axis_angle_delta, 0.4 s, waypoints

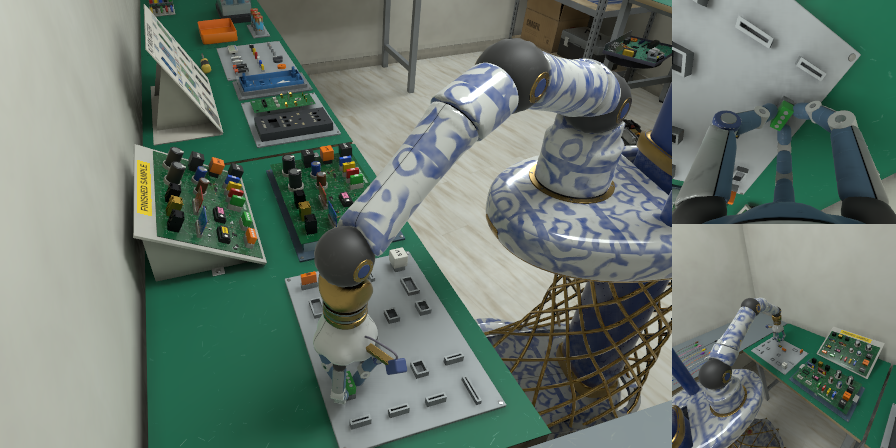R 565 328 25, 0 1 -100, 99 16 0, 21, tips 0 -17 147, 17 10 146, -17 10 146. Base. Camera 632 792 697, -10 -78 -62, -99 14 -2

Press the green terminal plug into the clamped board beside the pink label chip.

position: 0.0 0.0 1.0; rotation: -0.35 -0.16 0.92 0.6; gripper: 0.1; thumb: 0.0 0.6 -0.3; index: -0.7 -0.6 -0.4; middle: 0.9 -0.6 -0.4
base: 0.1 0.0 0.0
